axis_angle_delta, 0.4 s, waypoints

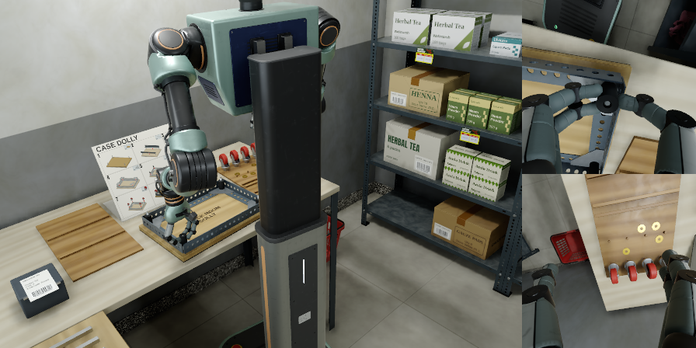R 514 -300 221, 0 0 -100, 0 100 0, 126, tips 0 -75 146, 12 74 147, -12 74 147. L 133 263 62, 1 -3 -100, -34 94 -3, 15, tips 0 17 129, 12 -15 131, -12 -15 131. Base. Camera -1035 595 895, 78 -42 -46, -50 -86 -6

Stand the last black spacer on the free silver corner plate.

right position: 0.0 0.0 0.0; thumb: 0.0 0.0 0.0; index: 0.0 0.0 0.0; middle: 0.0 0.0 0.0
left position: 0.0 0.0 0.0; gripper: 2.1; thumb: 0.0 0.4 0.1; index: 0.0 -0.4 0.0; middle: 0.0 -0.4 0.0
base: 0.0 0.0 0.0
